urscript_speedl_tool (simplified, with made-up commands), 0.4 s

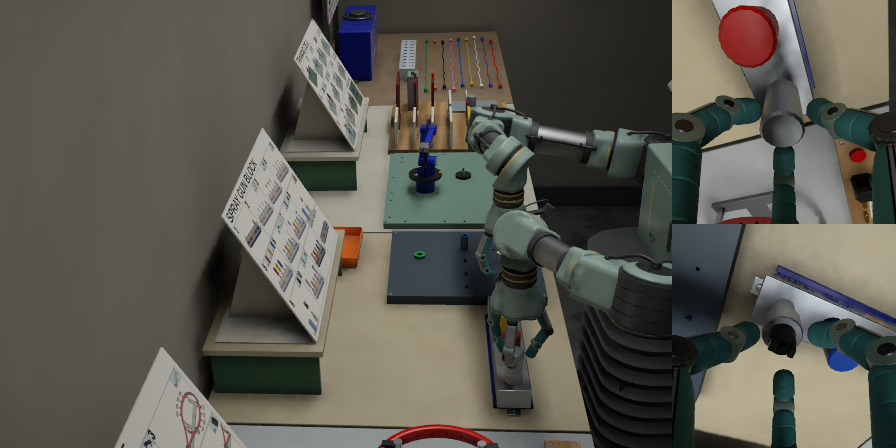R 298 924 1570, 0 100 0, -21 0 -98, 41, tips 0 -29 146, 25 14 146, -25 14 147. L 274 948 1315, 0 100 0, 99 0 12, 39, tips 0 28 146, 23 -14 147, -24 -14 147. Base. Camera 1037, -2 46 89, 100 5 0

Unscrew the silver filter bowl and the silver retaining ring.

right: speedl(in_tool([0.000, 0.001, 0.043, 0.00, 0.00, 0.00]), a=5)
right: rq_move(180)
right: set_thumb([0.000, 0.000, 0.000])
right: set_index([0.000, 0.000, 0.000])
right: set_middle([0.000, 0.000, 0.000])
left: speedl(in_tool([0.000, 0.000, 0.000, 0.00, 0.00, 0.00]), a=5)
left: rq_move(185)
left: set_thumb([0.000, 0.000, 0.000])
left: set_index([0.000, 0.000, 0.000])
left: set_middle([0.000, 0.000, 0.000])
set_base([0.000, 0.000, 0.000])
